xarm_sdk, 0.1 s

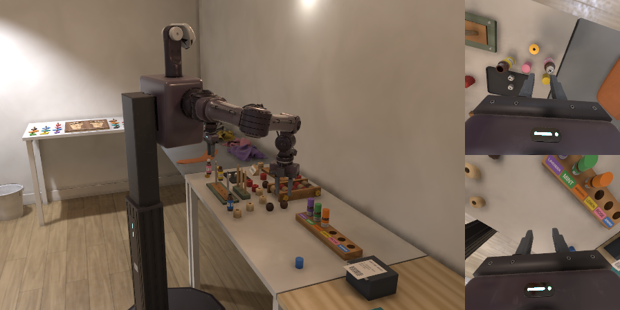R 334 -388 191, 0 0 -100, 52 -85 0, 40. L 444 393 128, 0 0 -100, 3 100 0, 32. Base. Camera -637 -1522 809, 52 80 -30, 84 -54 0
right.set_servo_cartesian([333.7, -388.4, 191.3, -180.0, 0.1, 31.3])
right.set_gripper_position(307)
left.set_servo_cartesian([444.1, 392.9, 127.8, -179.8, -0.1, 178.1])
left.set_gripper_position(248)
base.move(0.0, 0.0, 0.0)

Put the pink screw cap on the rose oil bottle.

right.set_servo_cartesian([334.1, -389.2, 190.7, -179.9, 0.1, 31.3])
left.set_servo_cartesian([455.4, 356.5, 119.3, -179.8, -0.2, 157.8])
left.set_gripper_position(291)
